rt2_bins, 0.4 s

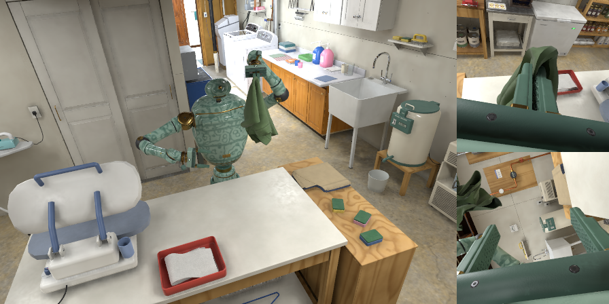R 443 -171 266, 24 95 -19, -6 -18 -98, 90. L 504 122 697, 91 -26 -34, -27 -96 0, 4. Base. Camera 1886 -350 1162, -84 18 -51, 25 96 -8

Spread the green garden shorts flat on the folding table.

0 128 128 128 128 128 128 45 132 124 123 128 129 128 255 128 128 128
